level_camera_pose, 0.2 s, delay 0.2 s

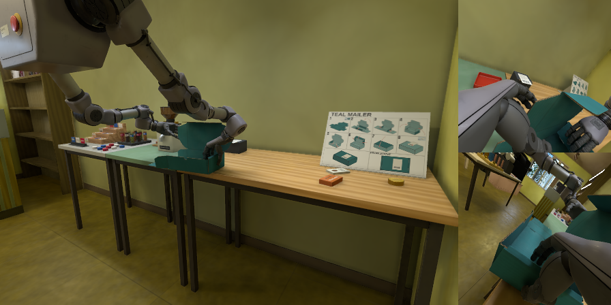R -86 287 1116, -11 99 6, -88 -12 46, 47, tips 15 16 124, 23 78 125, 5 78 125, -14 78 121, -35 78 109. L -279 170 1297, 71 40 -57, -63 1 -78, 72, tips 15 -3 124, 24 -91 125, 5 -90 125, -15 -90 121, -36 -87 110. Base. Camera 1110, 0 21 98, 100 2 0
R479572529489599506412488546047t500500500i500500500m500500500r500500500l500500500 L430542574571540443437501422072t500500500i500500500m500500500r500500500l500500500 B500500500

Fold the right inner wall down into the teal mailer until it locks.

Ri500500501m500500499 L420543576569544443436500423080t500505500i500496500m500495500r500495500l499494498
